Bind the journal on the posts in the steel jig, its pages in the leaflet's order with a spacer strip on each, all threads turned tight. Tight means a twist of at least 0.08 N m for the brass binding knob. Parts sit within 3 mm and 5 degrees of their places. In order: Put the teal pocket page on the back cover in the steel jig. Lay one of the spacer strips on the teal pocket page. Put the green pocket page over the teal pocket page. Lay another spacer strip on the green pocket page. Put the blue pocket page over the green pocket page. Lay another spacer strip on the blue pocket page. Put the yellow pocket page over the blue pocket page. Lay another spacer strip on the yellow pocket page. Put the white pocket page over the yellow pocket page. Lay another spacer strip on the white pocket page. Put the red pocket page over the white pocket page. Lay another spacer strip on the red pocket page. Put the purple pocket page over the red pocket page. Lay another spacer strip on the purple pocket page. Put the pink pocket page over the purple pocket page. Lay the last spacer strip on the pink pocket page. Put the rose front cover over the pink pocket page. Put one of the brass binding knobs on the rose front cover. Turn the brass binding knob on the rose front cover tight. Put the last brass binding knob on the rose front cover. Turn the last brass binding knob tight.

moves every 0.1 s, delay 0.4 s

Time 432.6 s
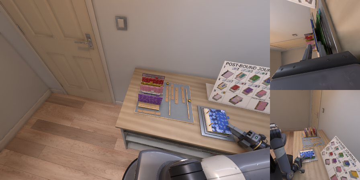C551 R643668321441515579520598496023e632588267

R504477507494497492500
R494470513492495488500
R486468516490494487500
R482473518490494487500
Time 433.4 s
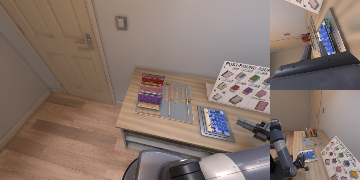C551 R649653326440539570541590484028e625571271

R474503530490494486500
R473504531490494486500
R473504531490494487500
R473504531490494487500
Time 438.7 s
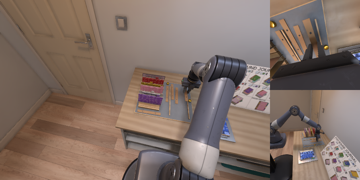C551 R599666382500600501598500481019e574556316

R516489453
R516490453499501500500
R516492454
R514498457
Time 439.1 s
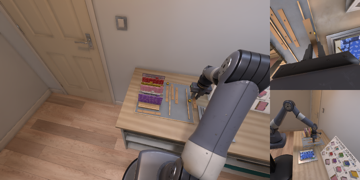C551 R606661362499600500598501480019e576545304

R512504463
R509507473
R506506483500501500500
R503504491
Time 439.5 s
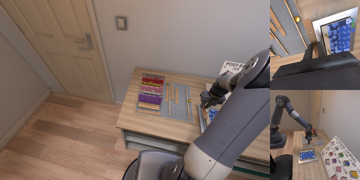C551 R613657344499600500598501478019e577540295

hold
hold
hold
hold
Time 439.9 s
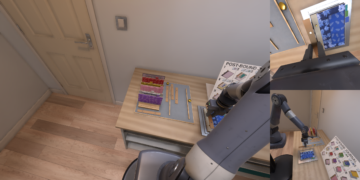C551 R617660332499600500597501478019e579538289

hold
R499500500
hold
R500500500
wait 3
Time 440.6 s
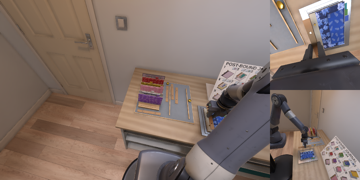C551 R617660332499600500597501477019e580538289

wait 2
R510500505501500499500
R519501509
R515504506
R505505502
R500504500
R500504499
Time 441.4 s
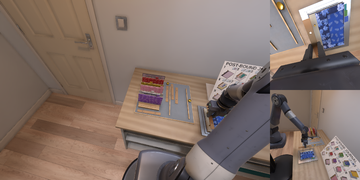C551 R619660333500600501597500477019e581539290

R500504499
R499504500
R499504500
R500504499500499500500
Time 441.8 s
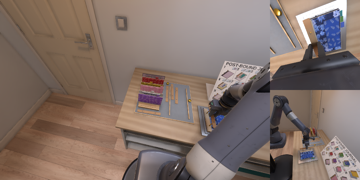C551 R622663335500600501597500477019e583541292

R500503499
hold
hold
hold
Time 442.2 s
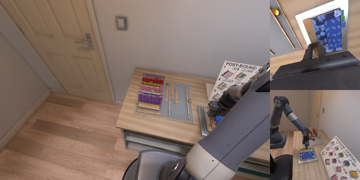C551 R622665335500600501597500478019e584542293

R500511499
R500522499
R500522500
R500515500
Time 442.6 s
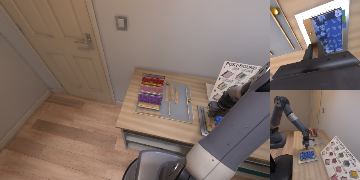C551 R622665334500600501598500478019e584543293

R500507500
R499502499
hold
hold
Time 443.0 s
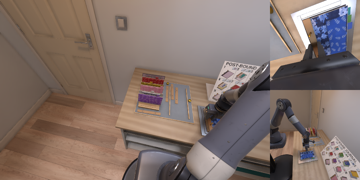C551 R622674335500600501598500478019e588547297

R500499500500500500510
R500499499500500500508
R500500499
hold
hold
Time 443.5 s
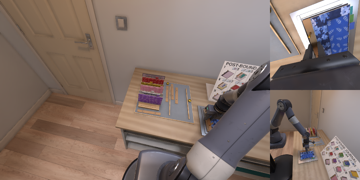C551 R622674334500600501598500478019e588547297

hold
R500476500
R498453500501499500488
R491451505502495501500
R483462511503490502500
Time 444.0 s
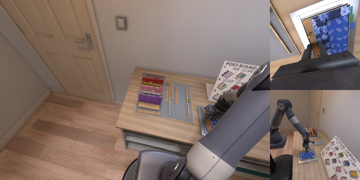C551 R622675334500600501598500478027e588547297

R477475516505486503500
R473487518506484504500
R471491520506483504500
R471492520507483504500
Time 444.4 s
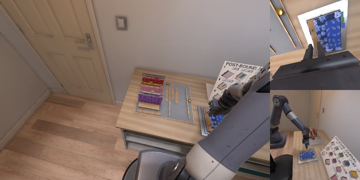C551 R620657337499600503599501484015e579538289

R472492519507483504500
R473491519506482504500
R472491519506482504500
R471491519507482504500
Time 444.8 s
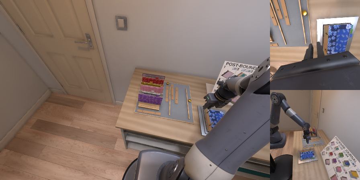C551 R608651345492599511599507508015e574536289

R471491519507483504500
R471491519507483504500
R471492518507483504500
R472492518506483504500
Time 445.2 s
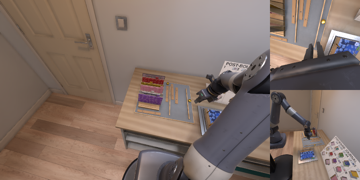C551 R595647353483597517593510536015e570535290

R471491518506483505500
R471491518507483505500
R472491518507482504500
R472491518506483504500
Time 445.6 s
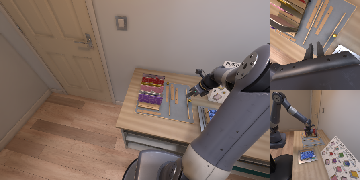C551 R583644362472594521580510560015e568535292

R470492518506483504500
R469493519507483504500
R466496521507483504500
R463499523506483504500
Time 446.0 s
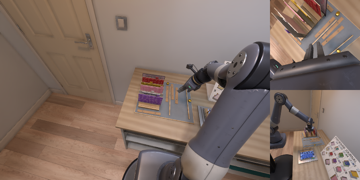C551 R572640369462590521563508577015e566537295

R463504523506485503500
R467508521505489503500
R475507516503493502500
R484504510502496501500
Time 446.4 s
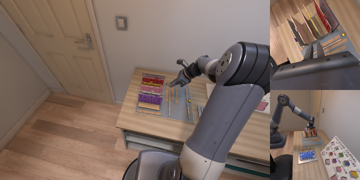C551 R555638379451585517537502593015e562541304

R492501504501498501500
R498500501
hold
hold
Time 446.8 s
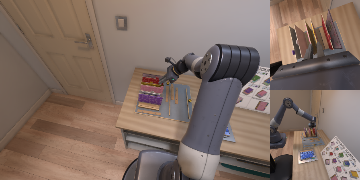C551 R543641387446583514522498598015e559546310

hold
hold
R501499498
hold
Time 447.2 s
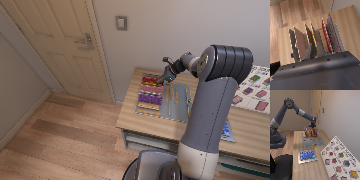C551 R541641388445582514521498598015e559546311

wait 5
R499506500
R498514500501499500500
R498520500
R500522500
R501518500
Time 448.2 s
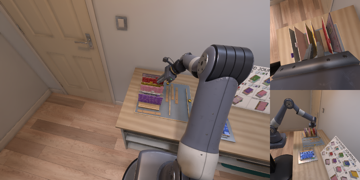C551 R541642388445582514521498598015e559546311

R500513499
R500508499
R500504499
hold
